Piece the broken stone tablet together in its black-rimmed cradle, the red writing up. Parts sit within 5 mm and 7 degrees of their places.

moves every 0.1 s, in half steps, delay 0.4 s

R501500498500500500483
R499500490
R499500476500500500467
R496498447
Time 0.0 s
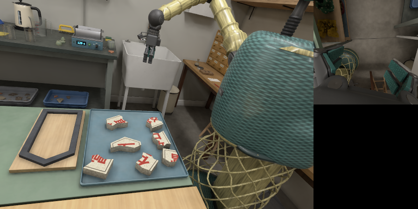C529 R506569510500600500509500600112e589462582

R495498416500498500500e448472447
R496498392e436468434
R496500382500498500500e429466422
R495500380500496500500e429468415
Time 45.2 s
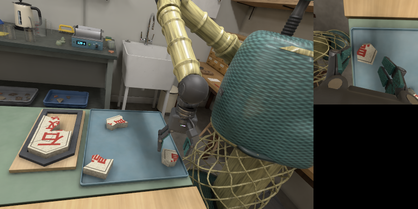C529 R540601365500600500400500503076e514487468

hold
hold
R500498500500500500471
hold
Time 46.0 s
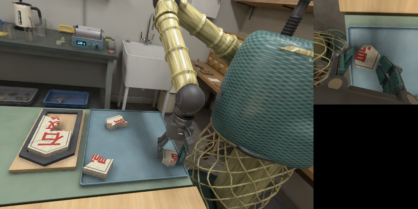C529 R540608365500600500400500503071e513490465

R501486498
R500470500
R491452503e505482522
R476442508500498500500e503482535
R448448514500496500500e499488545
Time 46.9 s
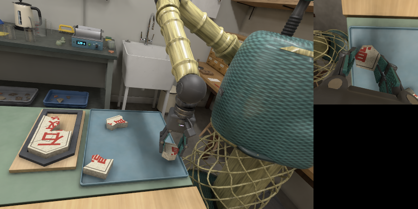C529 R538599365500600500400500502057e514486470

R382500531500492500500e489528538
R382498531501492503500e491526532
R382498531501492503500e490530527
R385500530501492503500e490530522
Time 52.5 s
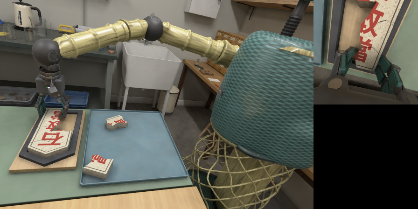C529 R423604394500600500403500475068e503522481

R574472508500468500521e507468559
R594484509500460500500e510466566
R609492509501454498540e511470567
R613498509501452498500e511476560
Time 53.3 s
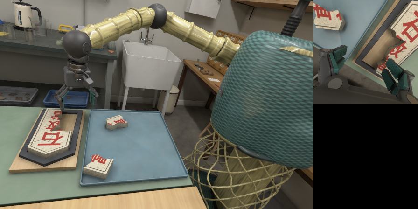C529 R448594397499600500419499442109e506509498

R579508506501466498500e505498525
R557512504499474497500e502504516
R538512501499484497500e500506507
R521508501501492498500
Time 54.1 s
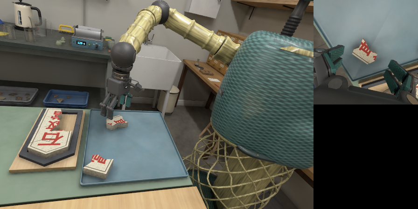C529 R483596400499600499458499409111e509504513

hold
R503512499
R503526499500500500487
R503534499
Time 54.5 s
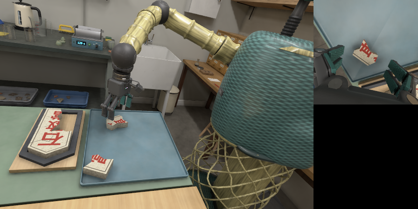C529 R483597401499600500459500409111e509505513

R503536499500502500500e494522498
R502532501e494524498
R500528500
R500518500
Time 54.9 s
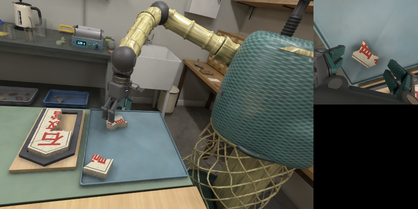C529 R484600401500600500459500409102e509506513

R500508500
hold
R500500500500500500471
hold
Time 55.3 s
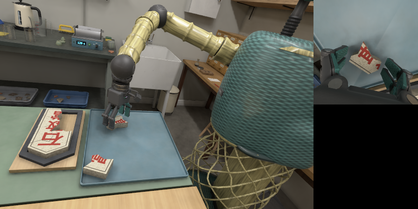C529 R484608401500600500458500409098e508510512

hold
hold
hold
hold
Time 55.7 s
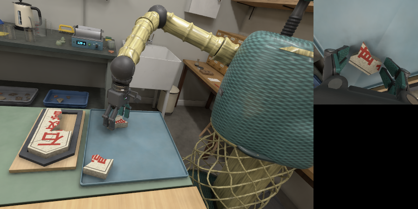C529 R484608401500600500458500409083e508510512

R501486498
R500470500
R497452498500506500500e507476504
R490444493500516500500e506476502
R475450486500532500500e503476488
R464462479500550500500e500480474
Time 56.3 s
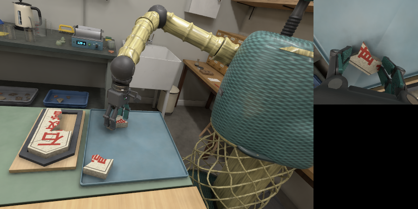C529 R484606401500600500458500409081e508508512

R455478473500566500500e498484463
R448490471500574500500e497488457
R445494471499576502500e495492453
R443496470499578502500e496492452
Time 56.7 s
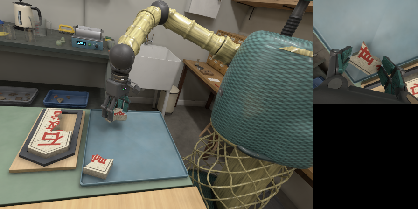C529 R481596399500600500446500416081e509504511

R445498471499578502500e495494449
R446498469501578503500e497496450
R446498469501578503500e498498448
R446498469499578502500e497500446
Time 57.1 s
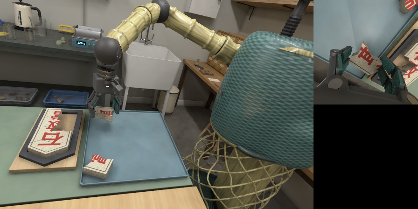C529 R470593393500600500411500455081e508502502

R446498469499578502500e499502447
R446498472500576500500e499504442
R454502475500568500500e501506448
R460504477499558502500e500508457
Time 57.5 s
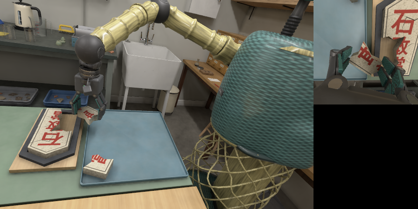C529 R456593386500600500402500521081e507502488

R470506483501544503500e500508467
R480508490501528503500
R491506496499514502500
R497502501500504500500
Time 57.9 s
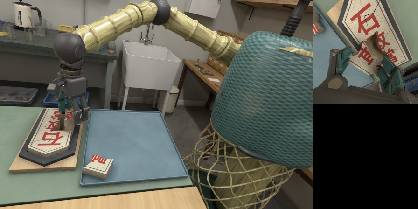C529 R446594380501600500424501565081e507503479

hold
R501500498
hold
hold
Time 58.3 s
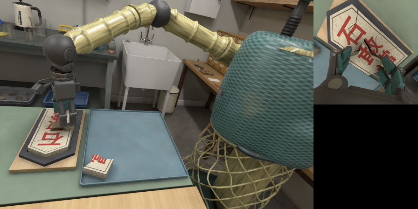C529 R441596377500600499442500581081e507505473

hold
R502500501
R501504503
R501508503
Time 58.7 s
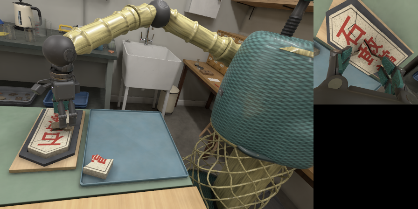C529 R441596377500600500442500581081e507505473

R502510501
R503508499
R501508498
R498508499
R498510499
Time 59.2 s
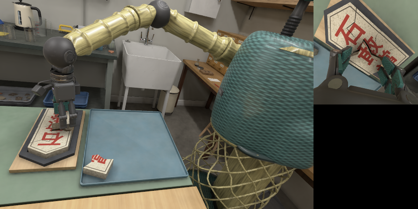C529 R441598378500600500442500581081e507506473

R499508497
R499508497
R499506497
R500506500
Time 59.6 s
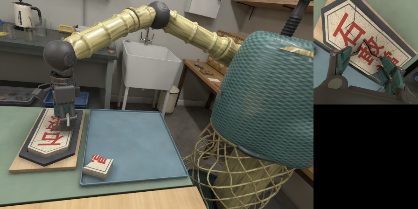C529 R441600378500600500442500581081e507507473

R500504500
R500504500
R500504500
R500506500
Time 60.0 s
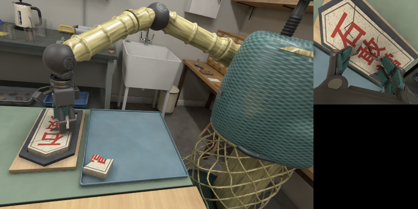C529 R441602377500600500442500581081e506508472

R500498500500500500500
hold
hold
hold
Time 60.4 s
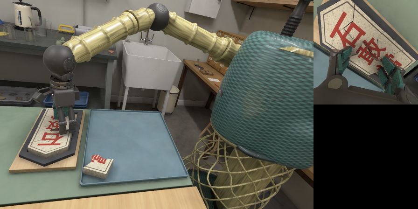C529 R441603377500600499442500581081e506508472

hold
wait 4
R502500501500500500510
hold
hold
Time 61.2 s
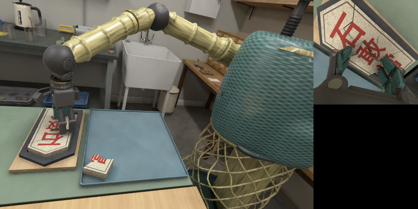C529 R441603377500600499442501581081e506508472

hold
hold
hold
R501488498
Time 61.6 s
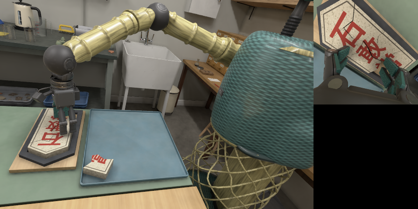C529 R441603377500600499442501581091e506508472

R501476498500502500500
R510466492500506500500
R521466483500510500500
R540472464500522500500e510472485
R561482447500534500500e513468473
R578492432500542500500e517464456
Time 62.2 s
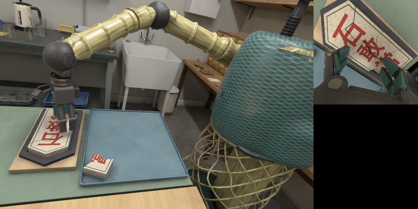C529 R441599377500600499443500582091e507507472

R585496424500548500497e521464447
R590500420500550500497e524466442
R588500424500550500500e526468438
R578502432500544500500e526472443
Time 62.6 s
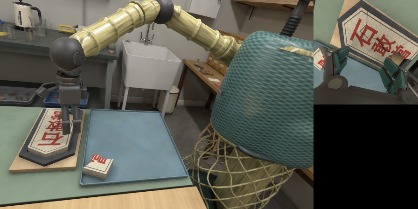C529 R452594368500600499460501592091e509500468

R570504441498538499500e522480448
R551506455498528499500e517488463
R536510471498518499500
R516508487500510500500
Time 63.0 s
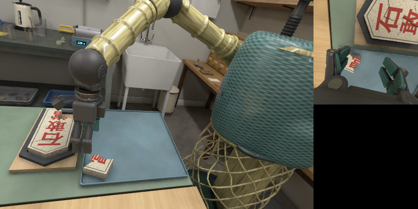C529 R473594350499600500501500600088e516491452

R505504496
hold
R500500500
hold
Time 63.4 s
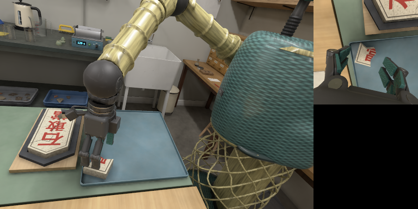C529 R481596343499600500516501599088e518489446

hold
R501512503
R499524504500498500488
R499532504
R499534502
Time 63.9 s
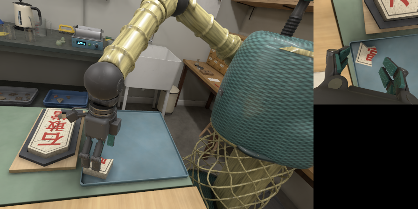C529 R481596342499600500517500599088e519489445

R500530500
R500524500e493518500
R502516501
hold
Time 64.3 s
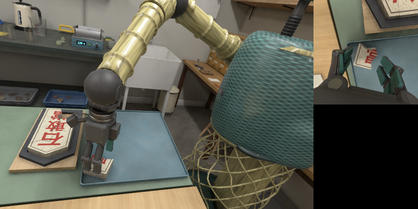C529 R481603343500600500516500599076e518492444

hold
R500500500500500500471
hold
hold
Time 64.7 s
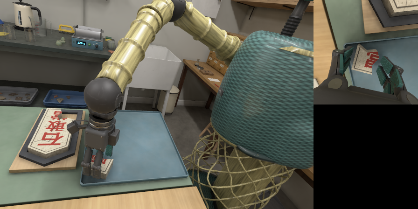C529 R481607343500600500516500599076e517494444

hold
hold
hold
R501486498
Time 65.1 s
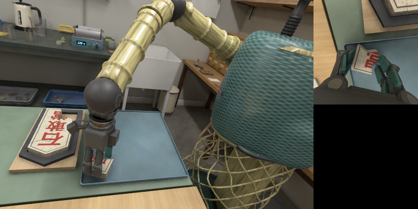C529 R481607343500600500516500599061e517494444

R500472500
R497454505500494500500
R491444513500486500500
R477448528498472499500e490490541
R464460541500456500500e481506555
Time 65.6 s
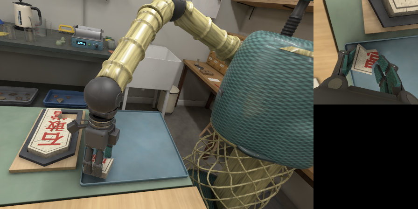C529 R481605343500600500516500599060e517494444

R450476555500440500500
R444490564501430498500
R443496565501426498500e473534566
R442498567500424500500e475536565
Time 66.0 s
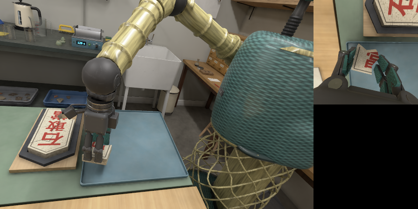C529 R478595347499600500499500600060e517489450

R440500570500424500500e478534562
R441498569500424500500e482532557
R442498567502424501500e487528553
R440498566502424501500e489530550
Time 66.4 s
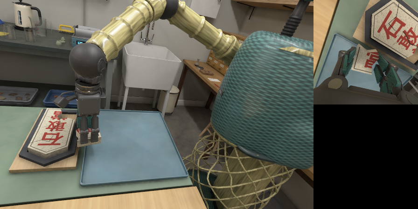C529 R465592361500600500448500586060e512494464

R442500567500424500500e488532547
R443500565500426500500e492526545
R451502556500434500500e493526536
R459506548502444501500e494524527
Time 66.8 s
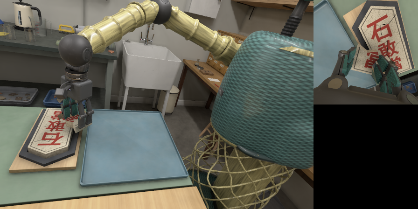C529 R452592376500600500410500543060e508501477

R470508535502460501500
R480508523500474500500
R491504511500486500500
hold
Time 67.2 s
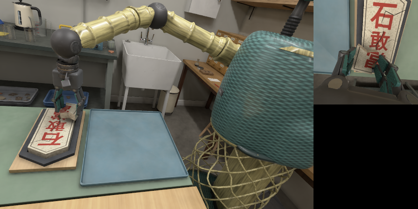C529 R440593389500600500400500492060e505508486

R501500498
hold
hold
R500498500
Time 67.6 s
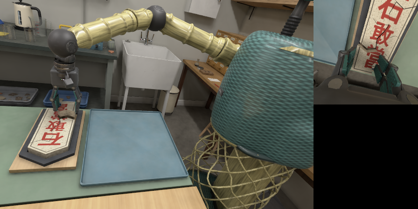C529 R436595394500600500403500475060e505511489

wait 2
R500500500
R502502501
R502504501499502502500
R502506501
R500508500
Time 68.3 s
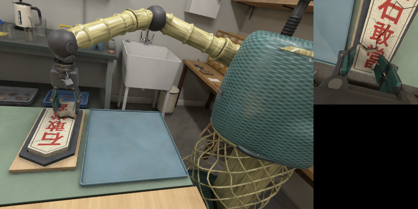C529 R436595394500600500403500475060e505511489

R500510500
R500510500
R500508500
R498508499
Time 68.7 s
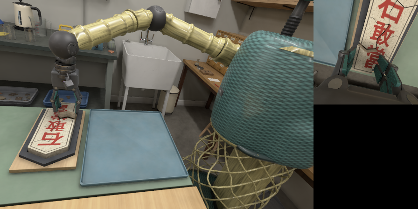C529 R436596394499600499403499476060e505511490

R499508497
R501508498
R501506498
R500504500e497510501
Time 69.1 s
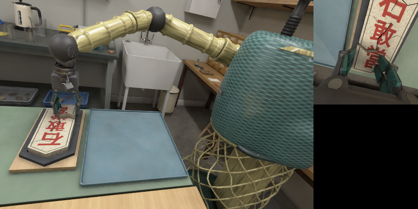C529 R436599394499600499403499476060e504513489

R500504500
R502506501
R502506501
hold
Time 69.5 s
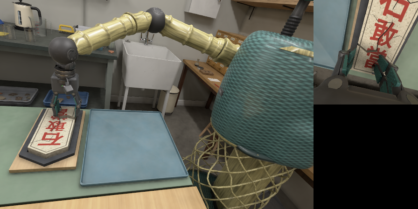C529 R436601394499600499403499476060e504514489

R500498500
hold
hold
hold
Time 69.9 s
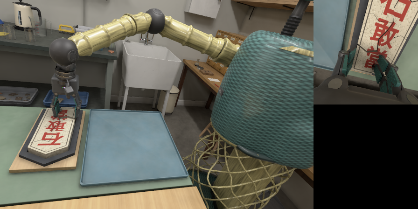C529 R436602394499600499403499476060e504515489

hold
hold
hold
hold
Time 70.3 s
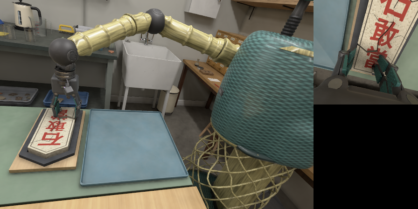C529 R436602394499600499403499476060e504515489

R500500500500500500510
R501500498500500500509
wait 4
R502486501
R502470501
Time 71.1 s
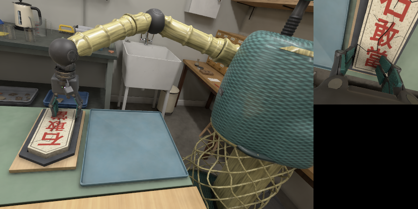C529 R436602394499600499403499476070e504515489

R500446500
R500426500e506466502
R500416500e508462503
R500414500501500498540e510462499
R502426501501500498540e510466499
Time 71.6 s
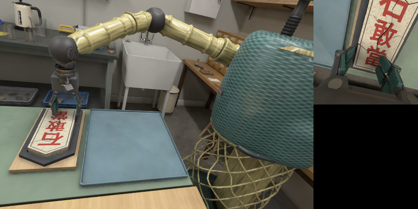C529 R436597394499600499403499476070e505511489

R500442500500500500537e507472500
R500462500e504482501
R500478500
R500492500
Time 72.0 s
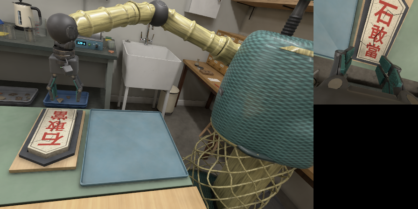C529 R436579394500600500403500476085e507503490

hold
hold
R500500500
hold
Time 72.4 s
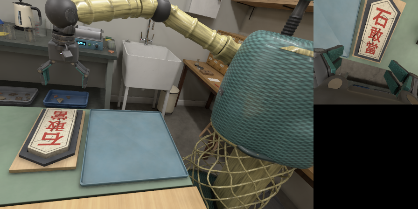C529 R436572394500600499403499476112e508500490

hold
hold
hold
hold
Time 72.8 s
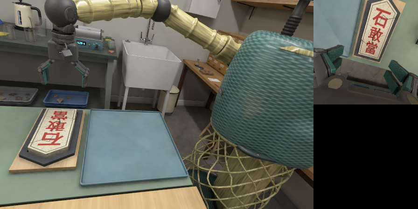C529 R436572394500600499403500476112e508500490

hold
hold
hold
hold
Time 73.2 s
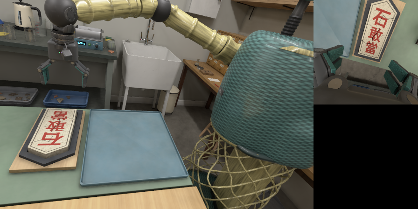C529 R436572394500600499403500476112e508500490

done
